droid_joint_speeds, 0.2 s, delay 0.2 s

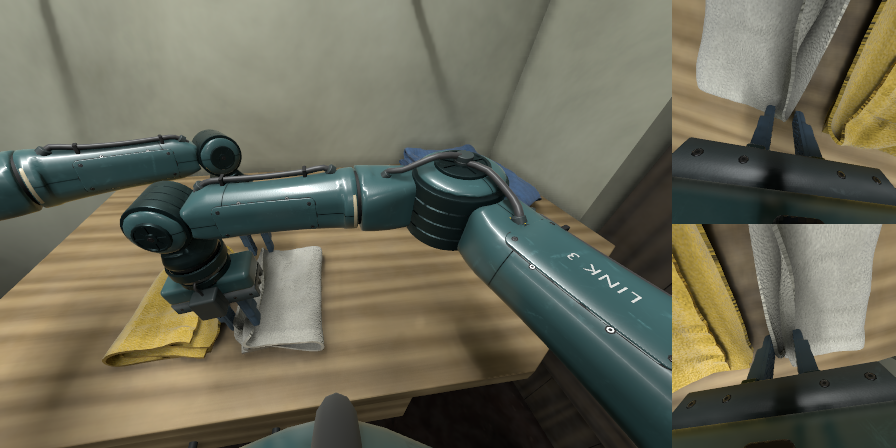R joints 95 -17 -93 79 94 -96 87, 339 147 817, 3 -16 -99, 14 -98 17, 24. L joints 99 40 -100 93 101 -77 -120, 500 156 821, 2 -15 -99, -14 98 -16, 25. Torso joints 241. Base. Head 0 38. Camera 115 0 1182, 79 0 -62, 0 -100 0

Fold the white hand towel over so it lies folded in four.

[0.12, 0.07, 0.28, 0.10, 0.10, -0.04, 0.05, 0.78, 0.22, -0.08, 0.07, -0.08, 0.09, -0.40, 0.01, 0.78, -0.001, 0.000, 0.000, 0.00, 0.00, 0.00]
